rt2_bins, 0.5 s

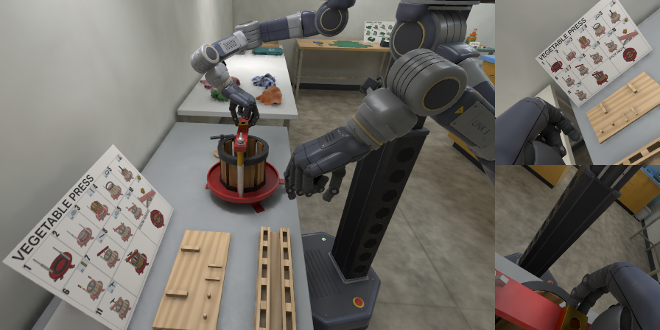R 395 -102 286, -2 1 -100, -94 33 2, 25, tips 14 25 124, 25 65 125, 7 66 124, -10 43 56, -22 42 51. L 364 380 363, 0 -1 -100, -97 26 0, 30, tips 15 -16 124, 15 -78 125, 6 -44 74, -10 -40 66, -21 -39 59. Base. Camera 547 718 666, -17 -82 -55, -98 19 1

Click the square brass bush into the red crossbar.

0 128 129 117 128 128 128 227 129 128 128 128 128 128 128 128 128 128 128 128 128 128 128 128 128 128 128 128 128 175 128 128 128 128 128 128 128 128 128 128 128 128 128 128 128 128 128 128
